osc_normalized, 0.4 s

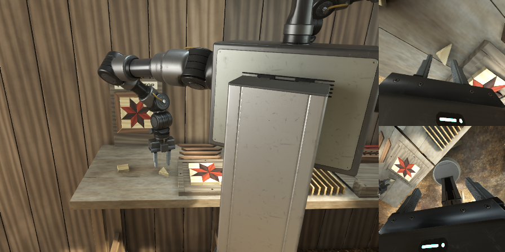R 317 12 453, 0 0 -100, 0 -100 0, 110. L 260 526 53, 0 0 -100, 78 -63 0, 46. Base. Camera -673 -91 654, 83 43 -35, 46 -89 2

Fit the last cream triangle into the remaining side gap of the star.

[0.000, 0.000, 0.000, 0.000, 0.000, 0.000, -1.00, 0.006, -0.005, -0.138, 0.000, -0.001, 0.015, 0.16, 0.000, 0.000, 0.000]
